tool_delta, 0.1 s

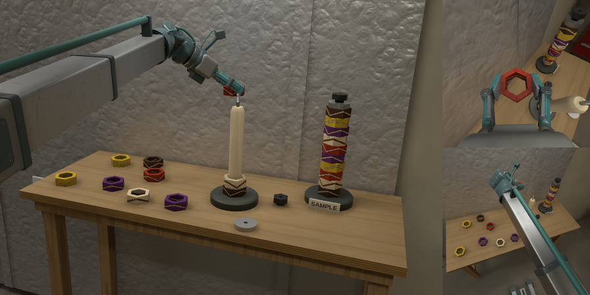R 44 221 1212, 79 56 25, 32 -2 -95, 55. Camera 506, 1 31 95, 100 -3 0

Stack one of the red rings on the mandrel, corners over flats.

R524553471492499506491
